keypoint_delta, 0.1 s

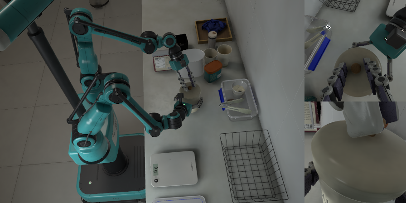R 58 1281 928, 37 42 83, 92 0 -40, 104. L 51 1172 919, 33 82 -48, -83 0 -56, 36. Camera 1345, -10 81 58, 99 12 0

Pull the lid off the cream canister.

R500501500508499496491499503 L500502500500500500500500500
